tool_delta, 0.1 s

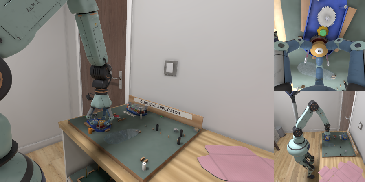R -157 319 647, -1 100 0, 88 1 48, 34, tips 0 -26 132, 21 12 132, -21 12 132. Base. Camera 357, 1 23 97, 100 -4 0

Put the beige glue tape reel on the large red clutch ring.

R500500504500500500485t500504498i494497497m507496497 B500500500
